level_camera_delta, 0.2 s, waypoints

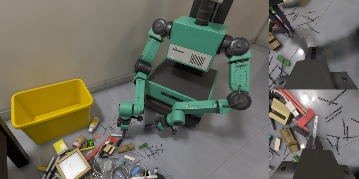R 5 802 535, 0 100 0, 1 0 100, 9. L 140 792 591, -62 74 26, 38 0 92, 12. Camera 815, 5 64 77, 100 -9 0

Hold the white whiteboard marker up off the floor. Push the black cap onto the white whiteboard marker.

R500497500500500501491 L500498500500499500489
